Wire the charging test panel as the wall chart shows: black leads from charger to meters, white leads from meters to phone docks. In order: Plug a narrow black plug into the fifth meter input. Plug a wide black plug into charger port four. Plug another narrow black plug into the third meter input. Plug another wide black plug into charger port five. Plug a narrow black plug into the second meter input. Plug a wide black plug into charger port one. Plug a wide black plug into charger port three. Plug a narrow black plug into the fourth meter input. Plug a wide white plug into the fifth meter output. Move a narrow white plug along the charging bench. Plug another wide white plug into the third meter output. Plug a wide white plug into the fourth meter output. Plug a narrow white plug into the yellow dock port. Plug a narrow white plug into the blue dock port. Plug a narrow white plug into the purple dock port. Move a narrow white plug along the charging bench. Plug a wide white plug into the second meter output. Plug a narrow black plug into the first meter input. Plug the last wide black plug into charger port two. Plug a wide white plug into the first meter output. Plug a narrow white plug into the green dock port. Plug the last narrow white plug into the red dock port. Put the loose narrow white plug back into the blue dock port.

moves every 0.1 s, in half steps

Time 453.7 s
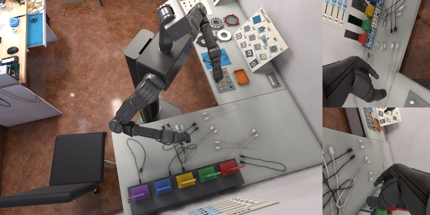C568 R534783309525590465581500559015t513520604i513559605m505536562r491533555l482533550e435755330 L595783421543590497507500600016t513481605i513441605m505464562r492466555l482467550e557722511

B500498536
B500498530
B500498523
B500499516
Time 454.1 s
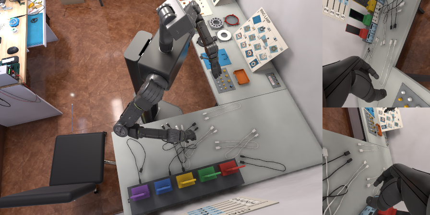C568 R541783312528590467576500565015t513520604i513559605m505536562r491533555l482533550e442755325 L594783429543590501499500600016t513481605i513441605m505464562r492466555l482467550e547722515

B500499510
hold
hold
hold
R471508487498510498500
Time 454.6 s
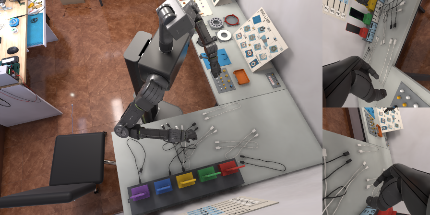C568 R542783313528590468575500566015t513520604i513559605m505536562r491533555l482533550e443755324 L593783430543590501498500600016t513481605i513441605m505464562r492466555l482467550e545722516

R442518473495522495500
R408526455491534494500
R388526447488542492500e413448609
R374524441486546492500e421442617
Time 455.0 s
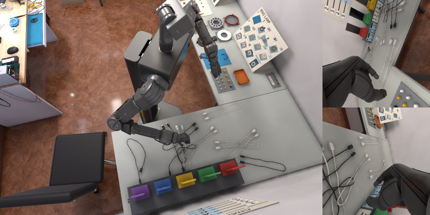C568 R530787306525588460585500553015t513520604i513559605m505536562r491533555l482533550e431749335 L593783430543590501498500600016t513481605i513441605m505464562r492466555l482467550e545722516

R372520439484548493500
R372514437483550495500
R374510437483550497500
R374508437483550497500
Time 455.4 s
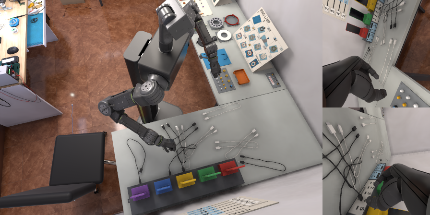C568 R508789296515583447596499527015t513520604i513559605m505536562r491533555l482533550e421738353 L593783430543590501498500600016t513481605i513441605m505464562r492466555l482467550e545722516

R374510437484550499500
R374520437484550499500
R378532438484548501500e510496563
R385550441486540501500
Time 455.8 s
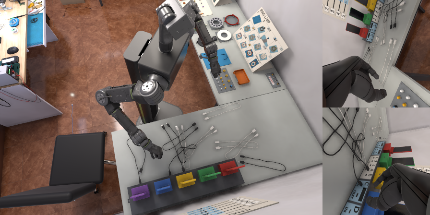C568 R489791286502579438600500502015t513520604i513559605m505536562r491533555l482533550e419733364 L593783430543590501498500600016t513481605i513441605m505464562r492466555l482467550e545722516

R392568446488534502500
R400584448490528502500
R410594454492526502500
R432592462492522502500
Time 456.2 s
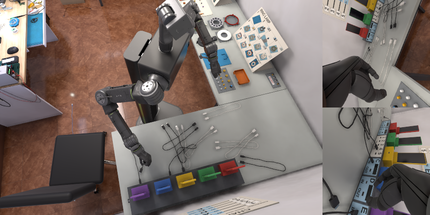C568 R470802277489574434598500483015t513520604i513559605m505536562r491533555l482533550e419732362 L593783430543590501498500600016t513481605i513441605m505464562r492466555l482467550e545722516

R452584475493520503500
R475574487494520503500
R491564494494518503500
R500544500
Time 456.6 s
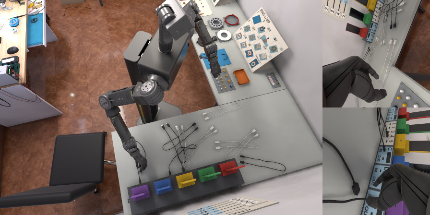C568 R462816272480571433596500471015t513520604i513559605m505536562r491533555l482533550e423740360 L593783430543590501498500600016t513481605i513441605m505464562r492466555l482467550e545722516

hold
R500508500500502500500
hold
hold
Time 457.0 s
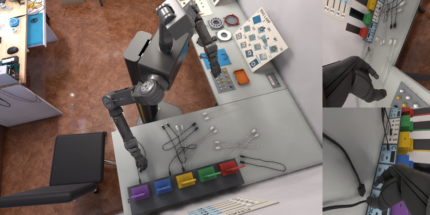C568 R462820272477570433594500467015t513520604i513559605m505536562r491533555l482533550e426743361 L593783430543590501498500600016t513481605i513441605m505464562r492466555l482467550e545722516

hold
hold
R502500500
R504500499
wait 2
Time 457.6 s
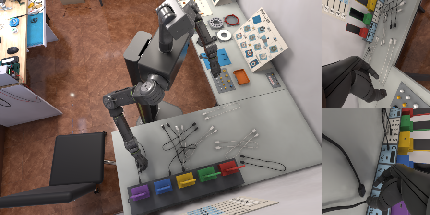C568 R462820272477571433594500467015t513520604i513559605m505536562r491533555l482533550e426743362 L593783430543590501498500600016t513481605i513441605m505464562r492466555l482467550e545722516

hold
R499516496
R499530496500502500500
R497542494
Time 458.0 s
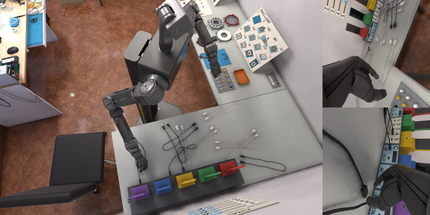C568 R462823272477571433594500467015t513520604i513559605m505536562r491533555l482533550e426744360 L593783430543590501498500600016t513481605i513441605m505464562r492466555l482467550e545722516

R497540496500502502500
R499528496
hold
R500504500
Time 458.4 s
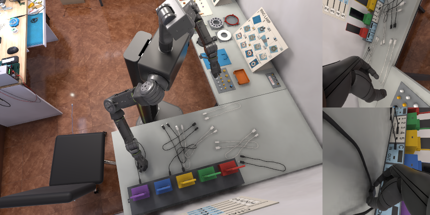C568 R462828272476570433594500466015t512520604i513559605m505536562r491533555l482533550e427746357 L593783430543590501498500600016t513481605i513441605m505464562r492466555l482467550e545722516

R500502500502500500500
hold
Ri500499500
Rt500502500i500497500
Rt500504500i500495500
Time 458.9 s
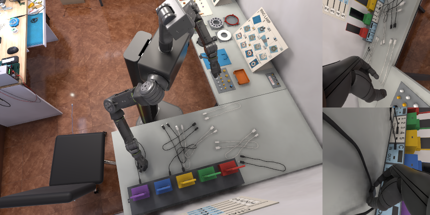C568 R462828272476571433594500466014t512521604i512559605m505536562r491533555l482533550e427746357 L593783430543590501498500600016t513481605i513441605m505464562r492466555l482467550e545722516

R500500498
Rt501504500i501494500
Ri501494500
Rt500503501i500494500
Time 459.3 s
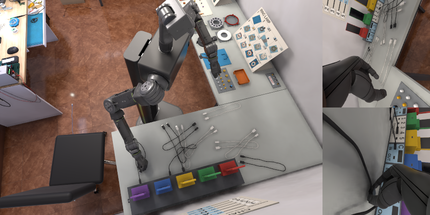C568 R462827272476571434594500466008t513525604i513554606m505536562r491533555l482533550e427746357 L593783430543590501498500600016t513481605i513441605m505464562r492466555l482467550e545722516

R500500500i501494500
Ri501496499
Rt501505498i501493498l500500499
Rt502510496i502489496m500500498r500500498l500500498
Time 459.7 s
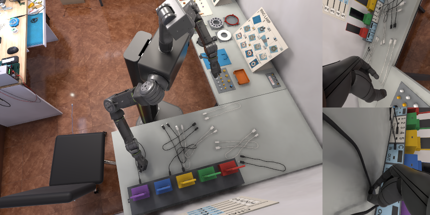C568 R462827272476571434594500466006t513525605i513551606m505536562r491533555l482533550e427746357 L593783430543590501498500600016t513481605i513441605m505464562r492466555l482467550e545722516

Rt501507498i501493498m500500497l501500498
Rr500500497l501500498
Rm500500497l501500498
Rr500500498l500500498
R500500502
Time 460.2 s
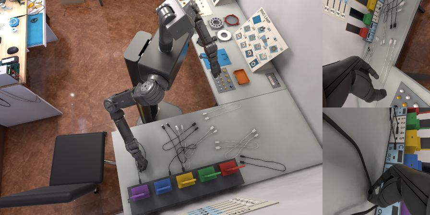C568 R462827272476571434594500466006t513525605i513551606m505537558r492533552l482533547e427746357 L593783430543590501498500600016t513481605i513441605m505464562r492466555l482467550e545722516

R504500509i501494498m500500498r500501498l500500498
R506496519
R509488525
R509476523
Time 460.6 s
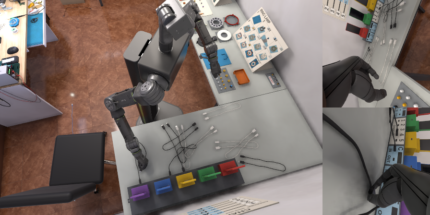C568 R463827274476571434594501466006t513525605i513551605m505537556r492534550l482533545e428746361 L593783430543590501498500600016t513481605i513441605m505464562r492466555l482467550e545722516

R505466515
R502462510
R501472504t501506498m500501499r500501499l500501499
hold
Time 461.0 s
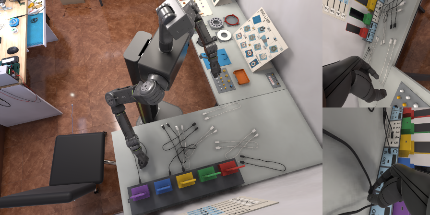C568 R463821277476571434594501466006t513526605i513551605m505537556r492534550l482533545e428745367 L593783430543590501498500600016t513481605i513441605m505464562r492466555l482467550e545722516

R502496498
hold
hold
R519476502500494500500
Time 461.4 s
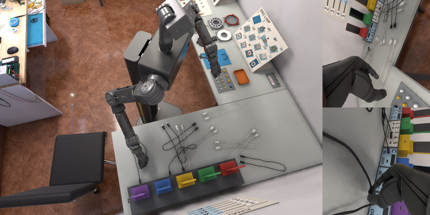C568 R463820277476571434594500466006t513525604i513551605m505538555r492535549l482534544e429745367 L593783430543590501498500600016t513481605i513441605m505464562r492466555l482467550e545722516

R540450506500488500500e507498527
R567426511500480500500e506494529
R586416514500474500500
R603424517500466500500t501508498i501493498
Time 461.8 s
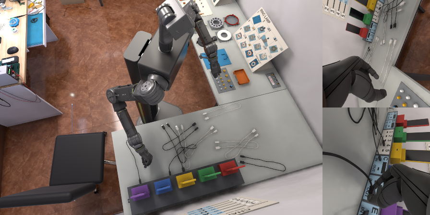C568 R473810278482571432597501475006t513525604i513551605m505538555r492535549l482534544e430744372 L593783430543590501498500600016t513481605i513441605m505464562r492466555l482467550e545722516

R614440519500462500500t501509497i501491497m500500499r500501499
R624468519500458498500t501511497i501490497m500500498l500501499
R630492519500456498500t501512496i502489496r500501498
R630518519500458498500t501513496i502487496m500500498
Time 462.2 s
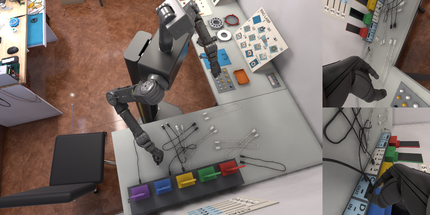C568 R494803282498571429600501498006t513526604i513551605m505538554r492536548l482535543e430746367 L593783430543590501498500600016t513481605i513441605m505464562r492466555l482467550e545722516

R625536516500464500500e533548441
R610554509502470500500t501513496i502487495e541552441
R591564498502476500500e541546437
R566560481502482500500
